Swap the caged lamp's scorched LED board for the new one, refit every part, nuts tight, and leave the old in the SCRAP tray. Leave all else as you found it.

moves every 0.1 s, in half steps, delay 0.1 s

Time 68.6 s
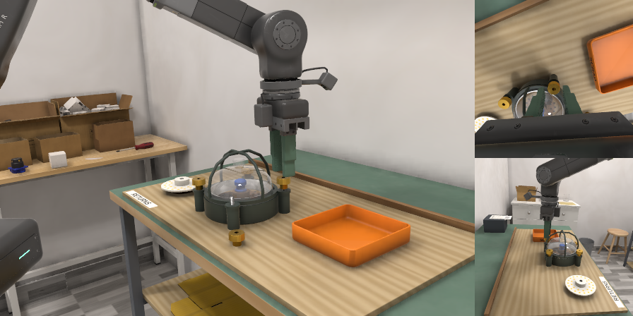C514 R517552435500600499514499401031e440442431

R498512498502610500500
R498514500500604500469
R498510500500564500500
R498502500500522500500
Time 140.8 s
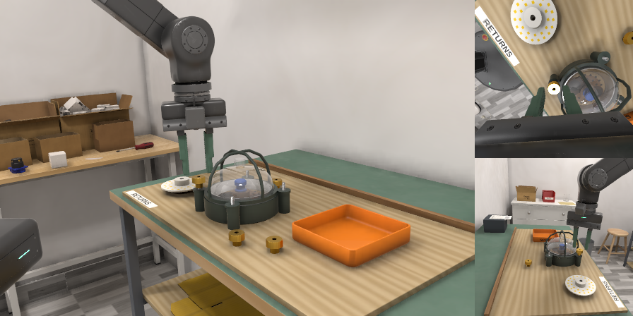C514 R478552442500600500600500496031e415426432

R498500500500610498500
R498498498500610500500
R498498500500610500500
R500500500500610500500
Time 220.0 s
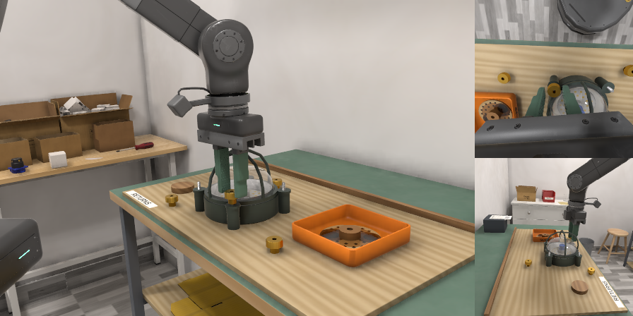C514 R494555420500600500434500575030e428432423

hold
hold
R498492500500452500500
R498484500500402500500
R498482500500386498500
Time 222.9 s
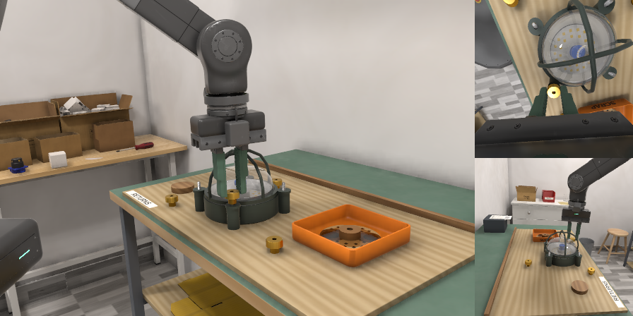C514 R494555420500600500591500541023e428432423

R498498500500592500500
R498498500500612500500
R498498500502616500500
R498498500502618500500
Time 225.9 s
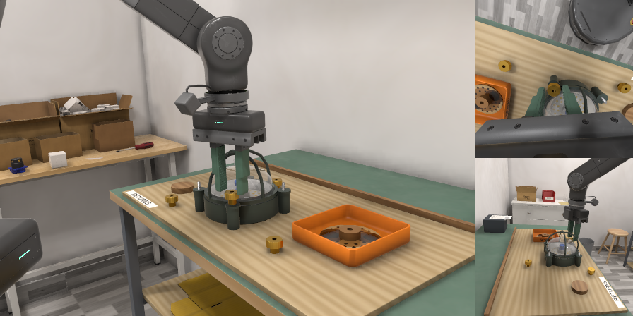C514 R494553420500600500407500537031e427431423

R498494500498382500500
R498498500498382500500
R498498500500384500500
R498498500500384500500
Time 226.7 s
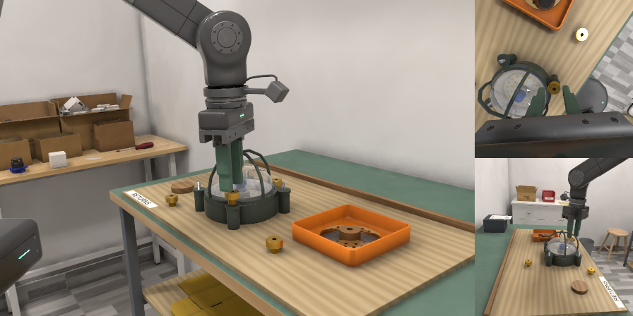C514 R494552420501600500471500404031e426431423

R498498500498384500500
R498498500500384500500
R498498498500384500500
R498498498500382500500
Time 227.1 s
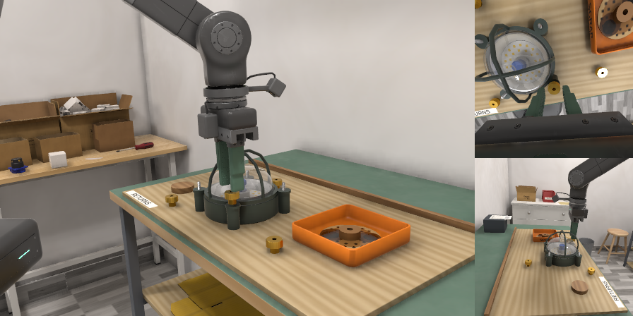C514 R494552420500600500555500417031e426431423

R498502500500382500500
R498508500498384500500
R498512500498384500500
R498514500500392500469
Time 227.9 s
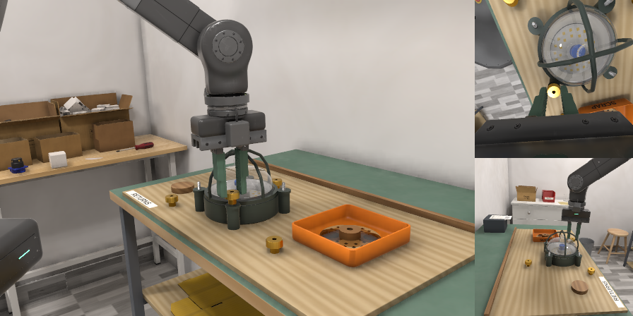C514 R494555419500600500591500542023e428432423

R498498500500550498500
R498498500500594498500
R498498500500612500500
R498498500500616500500
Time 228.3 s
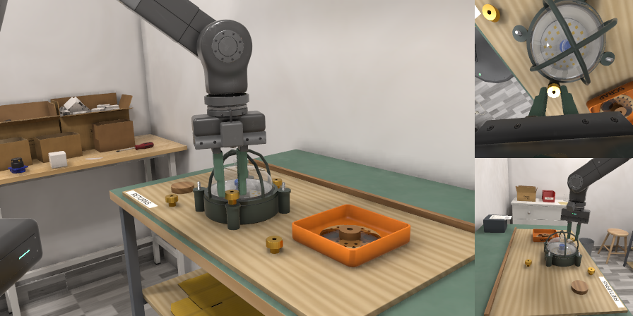C514 R494555419500600500600500495023e428432423

R498498500500616498500
R498498500500616498500
R498498500500618500500
R498498500500618500500
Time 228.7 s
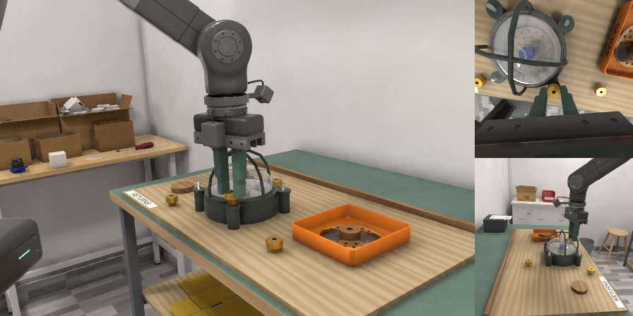C514 R494556419500600500560500420023e428432423

R498498500500616500500
R498498500500616500500
R498498500500618498500
R498498500500618498500
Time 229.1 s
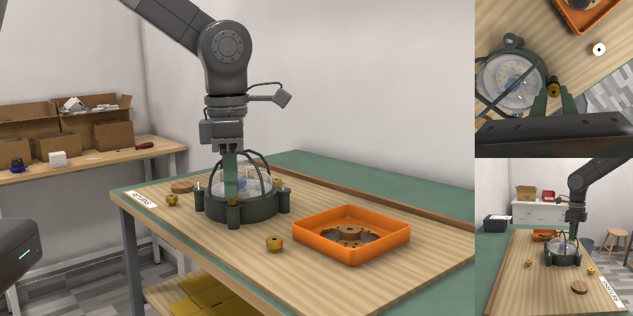C514 R494556420500600500477500403023e428432423

R498498500500618500500
R498498500500618500500
R498498500500616500500
R498498500500616500500
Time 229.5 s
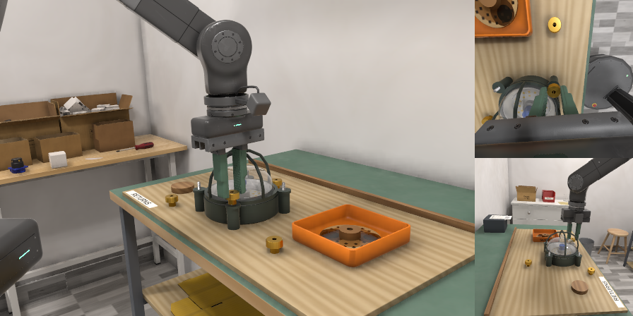C514 R494556420500600500415500447023e428432423

R498498500500618498500
R498498500500618498500
R498498498500616498500
R498498498500608498510
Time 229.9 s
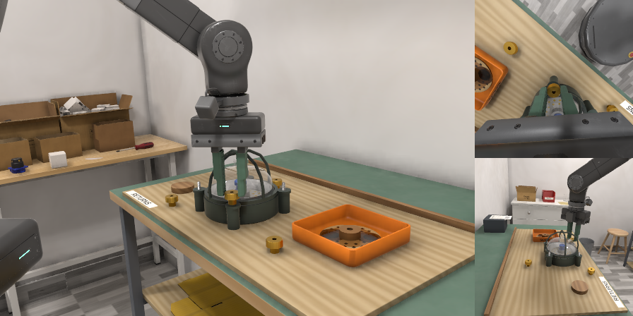C514 R494556420500600500409500542023e428432423

R498498500500568500508
R498498500500524500500
hold
hold
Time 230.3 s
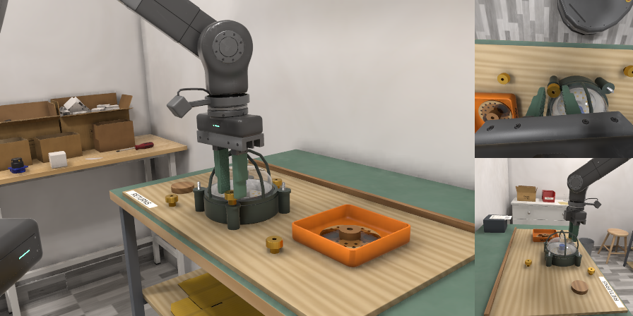C514 R494556420500600500434500575031e428432423

hold
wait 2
R498492500500452500500
R498484500500402500500
R498484500500384500500
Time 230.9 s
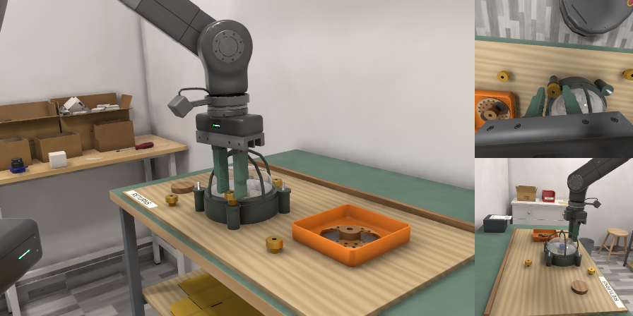C514 R494555420500600500424500565031e428432423

R498488500500384500500
R498492500500384500500
R496496499500384500500
R496500497500382500500
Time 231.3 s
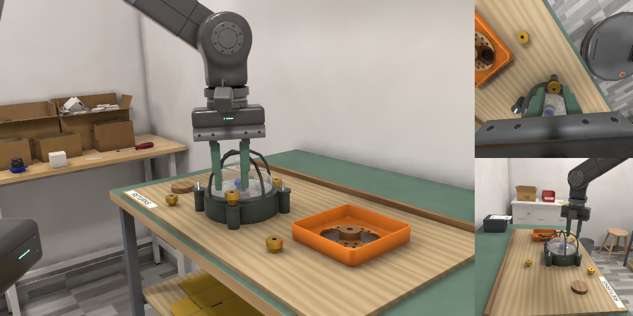C514 R494553420500600500401500483031e427431423

R498500498500382500500
R498498500500384500500
R498498500500384500500
R498498500500384500500
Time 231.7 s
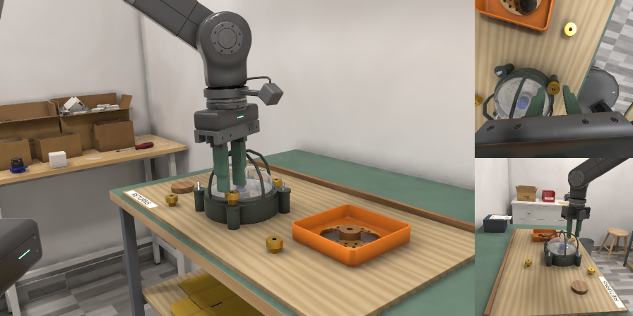C514 R494553419500600500451500413031e426431423

R498500500500384500500
R498500500500382500500
R498498500500382500500
R498498500500384500500
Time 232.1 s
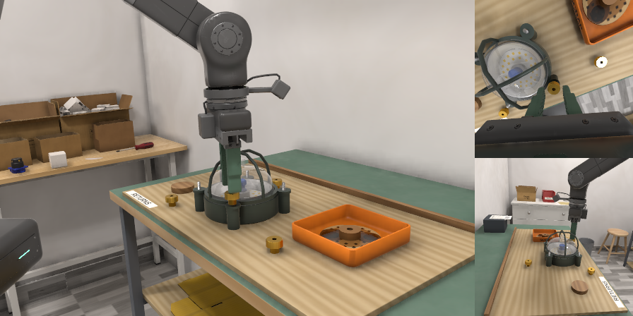C514 R494553419500600500546500411031e427431423

R498498500498384500500
R498502500498384500500
R498506500500384500500
R498512500500382500500
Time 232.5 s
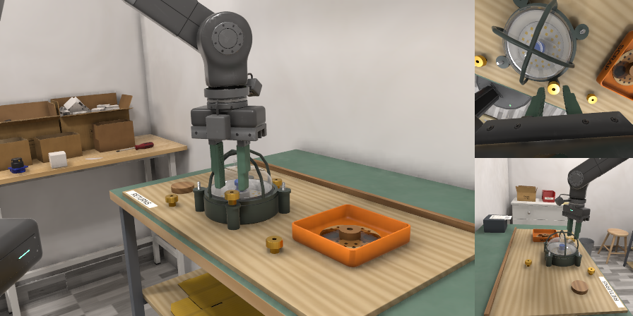C514 R494553420500600500598500479031e427431423

R498514500500390500469
R498508500500432500500
hold
R498500500500496498500
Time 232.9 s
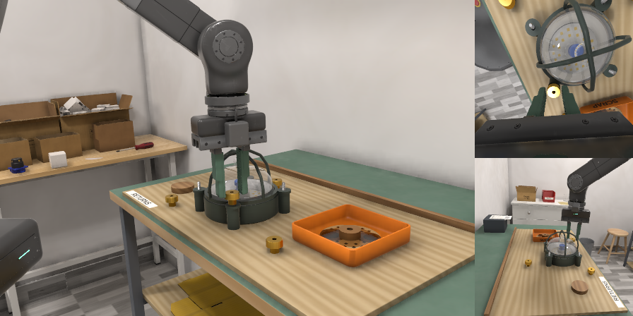C514 R494556420500600500591501541023e428432423

R498500500500508498500
R498500500500550500500
R498500500500594500500
R498500500500612498500
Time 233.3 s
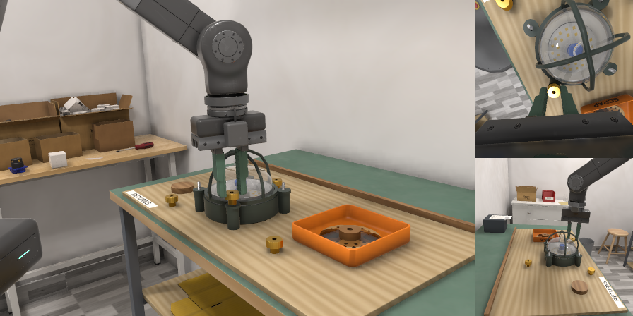C514 R494556420500600500599500517023e428432423

R498500500500616498500
R498500500500618498500
R498500500500616498500
R498500500500616498500
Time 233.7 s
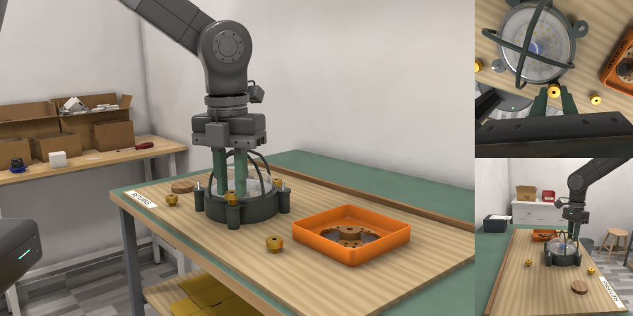C514 R494556420500600500583500444023e428432423

R498500500500618500500
R498500500500618500500
R498500500500618498500
R498500500500616498500
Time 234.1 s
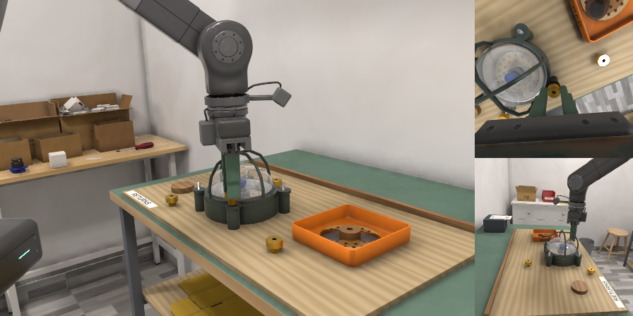C514 R494556419500600500509500400023e428432423

R498500500500616500500
R498500500502618500500
R498500500500618500500
R498500500500618500500
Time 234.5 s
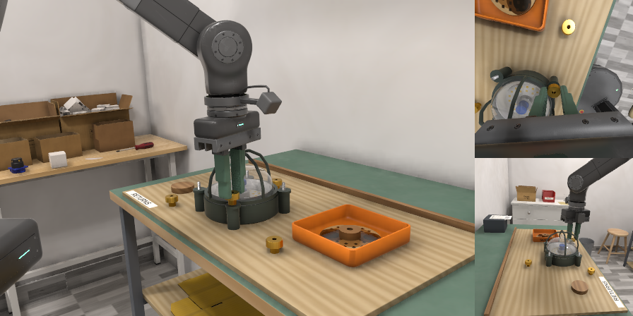C514 R494556419500600500422500438023e428432423

R498500500500618498500
R498500500500616498500
R498500500500616498500
R498500500500616498500
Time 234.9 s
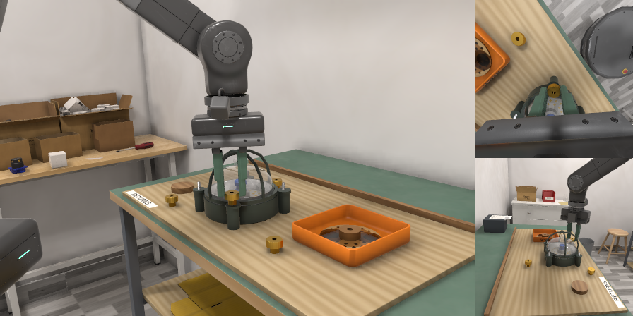C514 R494556419500600500402500521023e428432423

R498500500500610498510
R498500500500568498508
R498500500500524498500
hold
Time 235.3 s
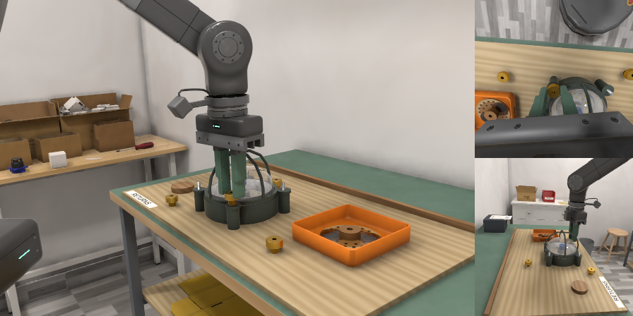C514 R494556420500600500433500574030e428432423

hold
hold
hold
hold
R498490500500450500500
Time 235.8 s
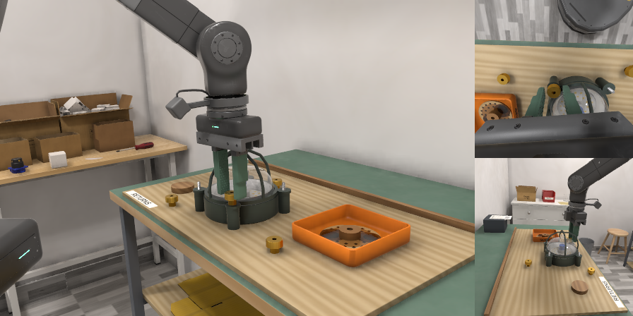C514 R494556420501600500434500575031e428432423

R498482500500402500500
R498482500500386500500
R498488500500384500500
R498494498500382500500
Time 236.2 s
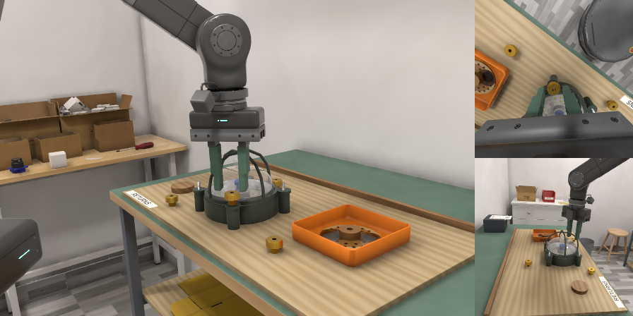C514 R494553420500600500400500505031e427431423

R498498498500382500500
R498498500500384500500
R498498500500384500500
R498498500498384500500
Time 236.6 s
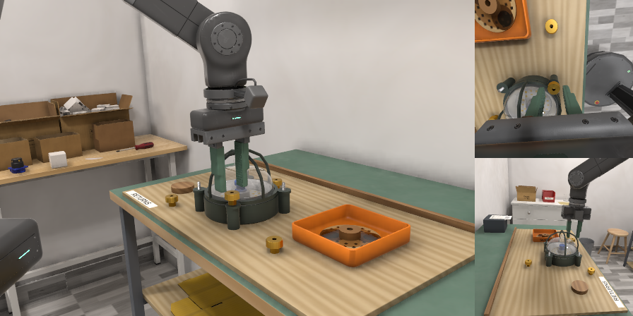C514 R494553419500600500433500426031e426431423

R498500500498384500500
R498500500500382500500
R498498500500382500500
R498498500500384500500
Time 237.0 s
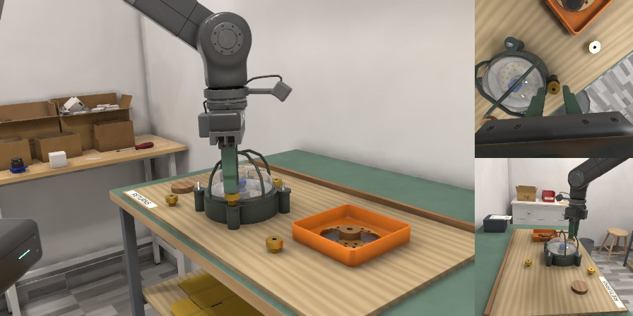C514 R494553419500600500515500401031e427431423

R498498500500384500500
R498498500500384500500
R498500500500384500500
R498502500500382500500
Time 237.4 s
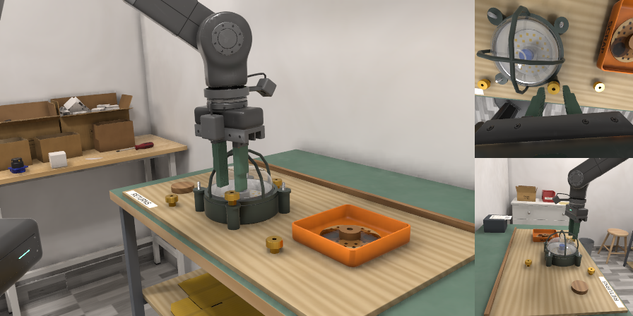C514 R494553419500600500579500439031e427431423

R498506500500382500500
R498512500500384500500
R498514500500392498469
R498508500500432498500
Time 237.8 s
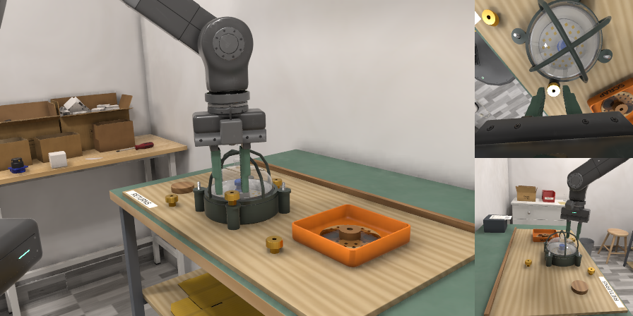C514 R494555420500600500595500531031e428432423

hold
R498500500500496500500
hold
hold
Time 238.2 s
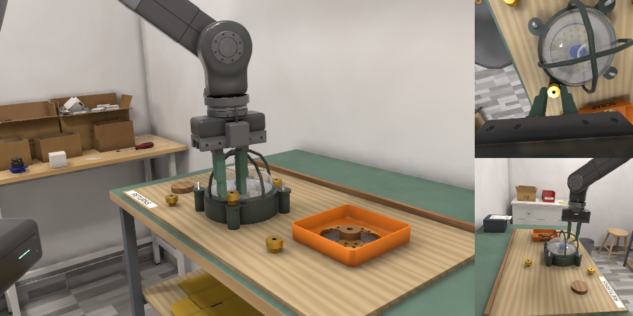C514 R494556419500600500591500542023e428432423

R498498500500508500500
R498498500500550500500
R498498500500594500500
R498500500500612500500
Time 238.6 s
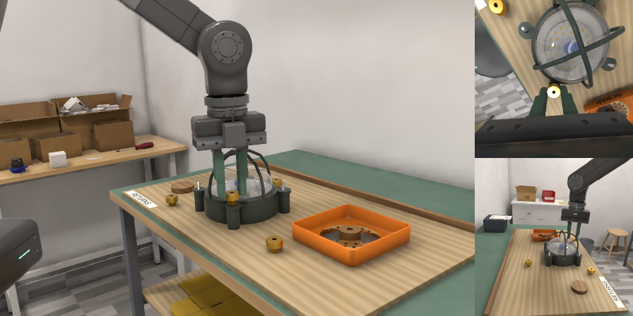C514 R494556419500600500600500506023e428432423

R498500500500616500500
R498498500500618500500
R498498500500616500500
R498498500500616500500
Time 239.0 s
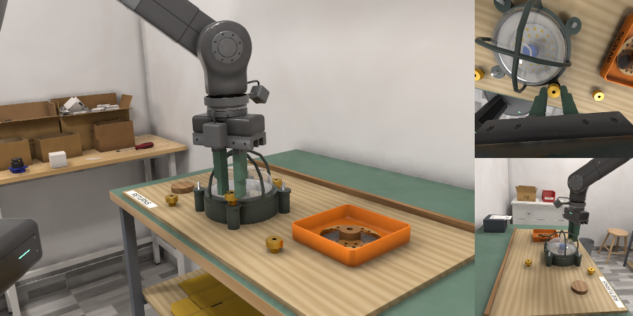C514 R494556419500600500576500435023e428432423

R498498500500618500500
R498500500500618500500
R498500500500618500500
R498498500500616500500
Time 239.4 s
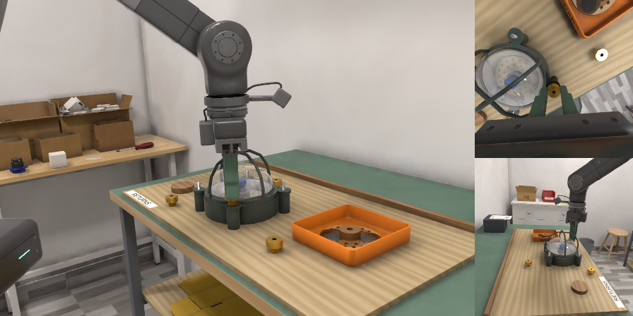C514 R494556419500600500487500401023e428432423

R498498500500616500500
R498498500500618500500
R498498500500618498500
R498498500500618498500
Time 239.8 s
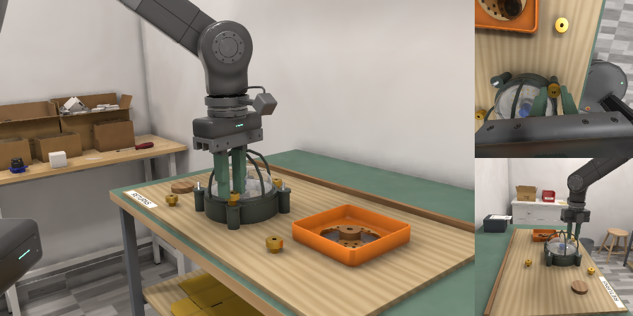C514 R494556420500600500415500447023e428432423

R498498500500618498500
R498498500500616498500
R498498500500616498500
R498498500500618498500
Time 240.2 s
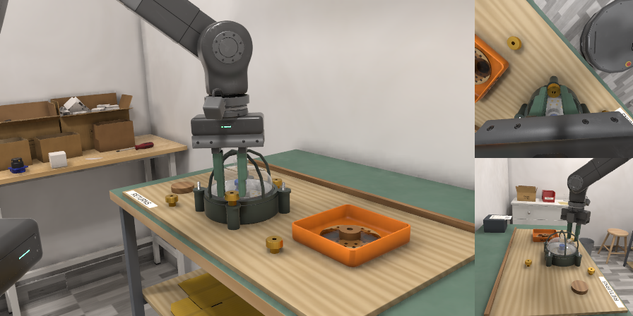C514 R494556420500600500405500531023e428432423

R498498498502610500500
R498498498502570500500
R498500500500528500500
hold
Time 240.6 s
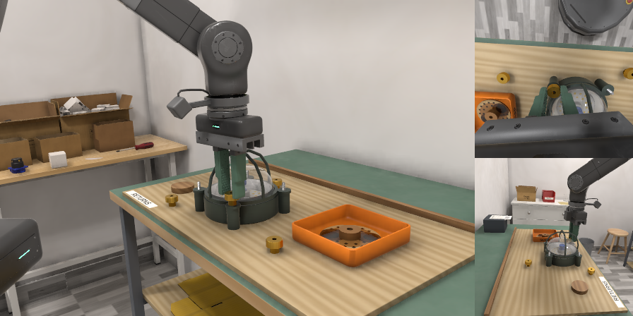C514 R494556419500600500433500575023e429432423

hold
R500500500500500498510
R500500500500500498508
hold
hold
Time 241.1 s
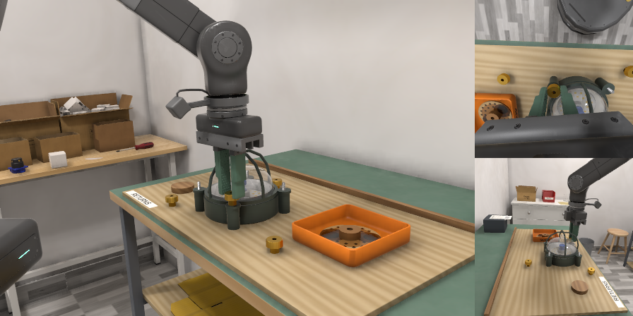C514 R494556419500600500434500575023e428432423

hold
hold
R496494499
R496476499
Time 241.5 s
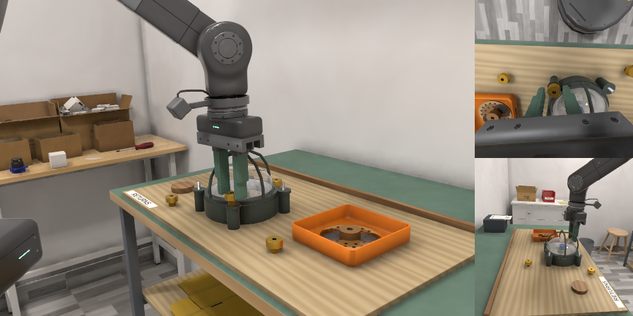C514 R494556419500600500434500575031e428432423

R500456502500494500505
R505434515500468500500
R512420533500440500500
R522416555500424500500
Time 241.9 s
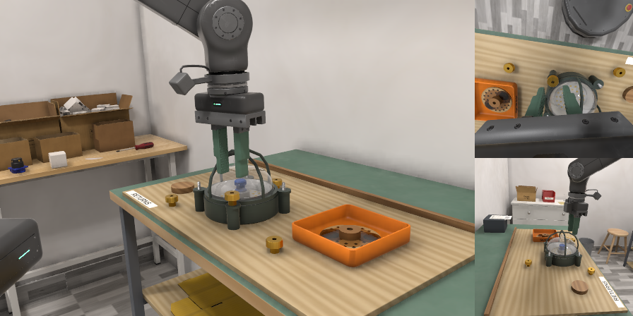C514 R496543423501600500418500557036e422428423

R531424573500416500500
R540448591500408500500
R544474602500402500500
R547502606500400500500
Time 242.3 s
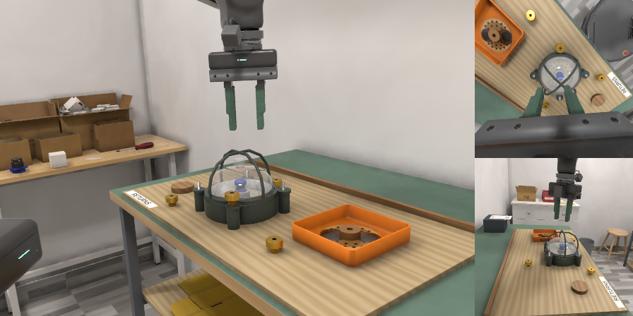C514 R504531442500600500400500492036e423430430

R546524602500398500500
R539556588500398500500
R530582571500402500500
R521598553502408500500
